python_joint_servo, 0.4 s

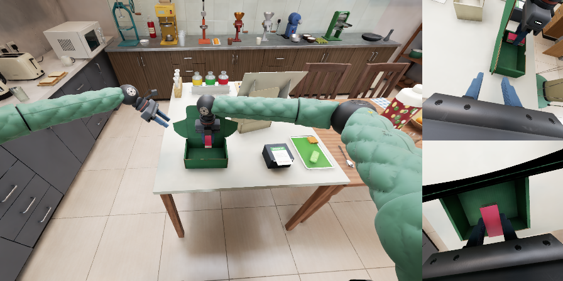R joints 76 28 -92 99 76 -84 72, 751 -9 132, 0 -1 -100, -1 -100 1, 33. L joints 78 51 -92 92 121 -55 -63, 827 197 195, -3 -68 -73, -100 0 4, 40. Torso joints 783. Base. Head -2 45. Camera 148 0 744, 70 -3 -71, -4 -100 0
right.servo_j([1.327, 0.496, -1.604, 1.729, 1.322, -1.463, 1.264])
right.gripper.move(0.033)
left.servo_j([1.367, 0.885, -1.609, 1.606, 2.110, -0.964, -1.099])
left.gripper.move(0.040)
torso.move(0.783)
base.move(0.000, 0.000, 0.000)
head.move(-0.037, 0.782)

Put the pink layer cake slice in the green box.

right.servo_j([1.313, 0.376, -1.614, 1.643, 1.306, -1.452, 1.301])
right.gripper.move(0.031)
left.servo_j([1.370, 0.884, -1.610, 1.609, 2.107, -0.963, -1.093])
head.move(-0.040, 0.781)
